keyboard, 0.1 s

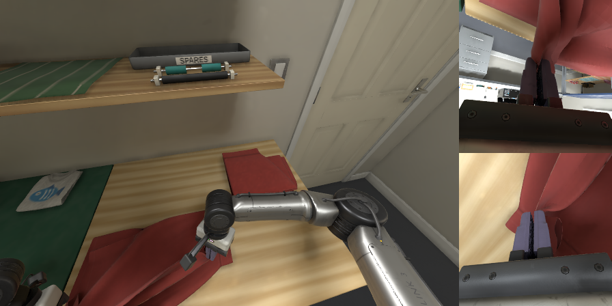R -50 530 116, -14 94 -32, -91 0 42, 3. L -374 509 -52, 30 85 -43, 82 0 58, 4. Base. Head 0 45. Camera 606, 0 71 71, 100 0 0

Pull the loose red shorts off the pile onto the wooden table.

R> f3 s1 z2 L> f4 s1 z2
